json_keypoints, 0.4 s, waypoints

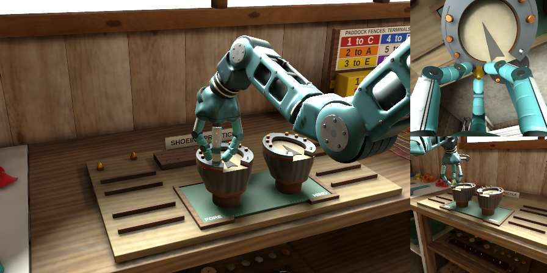R 614 50 1031, 0 0 -100, -89 -45 0, 22, tips 0 -20 151, 17 10 151, -16 9 151. Base. Camera -93 467 1417, 81 -44 -38, -48 -88 0
{"arm": {"points": [613.9, 49.5, 1150.6, 633.2, 59.3, 1030.7, 595.6, 40.3, 1030.5], "thumb": [0.0, -20.2, 151.0], "index": [16.9, 9.8, 151.3], "middle": [-15.8, 9.1, 150.7]}, "base": [0.0, 0.0, 0.000]}

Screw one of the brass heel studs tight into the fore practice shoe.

{"arm": {"points": [615.9, 49.2, 1151.6, 632.9, 70.3, 1031.8, 599.4, 28.9, 1031.5], "thumb": [0.0, -24.3, 152.0], "index": [22.2, 12.8, 152.3], "middle": [-21.2, 12.9, 151.9]}}
